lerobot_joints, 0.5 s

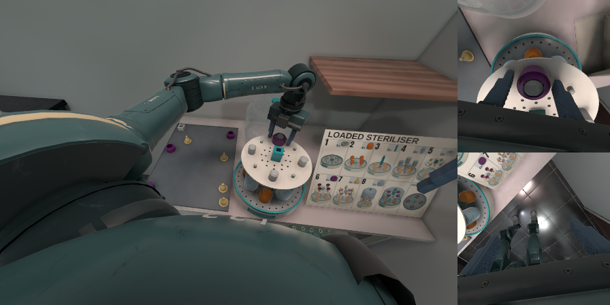R joints 106 52 -86 112 -75 101 -118, 404 -213 357, 0 0 -100, 0 -100 0, 110. L joints 80 29 -79 81 -99 95 51, 528 138 214, -1 0 -100, -1 -100 0, 60. Torso joints 490. Base. Head 36 49. Camera 92 46 596, 53 39 -75, 59 -80 0
{"right_j1.pos": 105.8, "right_j2.pos": 52.3, "right_j3.pos": -86.5, "right_j4.pos": 112.0, "right_j5.pos": -74.7, "right_j6.pos": 101.0, "right_j7.pos": -118.5, "right_grip.pos": 100, "left_j1.pos": 80.4, "left_j2.pos": 28.6, "left_j3.pos": -79.5, "left_j4.pos": 81.2, "left_j5.pos": -98.6, "left_j6.pos": 94.9, "left_j7.pos": 51.2, "left_grip.pos": 55, "t1.pos": 490.4, "forward.pos": 0.0, "left.pos": 0.0, "turn_left.pos": 0.0, "pan.pos": 36.4, "tilt.pos": 48.7}

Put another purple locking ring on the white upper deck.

{"right_j1.pos": 105.9, "right_j2.pos": 52.3, "right_j3.pos": -86.5, "right_j4.pos": 112.1, "right_j5.pos": -74.7, "right_j6.pos": 101.0, "right_j7.pos": -118.5, "right_grip.pos": 100, "left_j1.pos": 81.9, "left_j2.pos": 28.8, "left_j3.pos": -78.7, "left_j4.pos": 81.6, "left_j5.pos": -97.5, "left_j6.pos": 96.6, "left_j7.pos": 51.4, "left_grip.pos": 56, "t1.pos": 490.4, "forward.pos": 0.0, "left.pos": 0.0, "turn_left.pos": 0.0, "pan.pos": 36.4, "tilt.pos": 48.7}
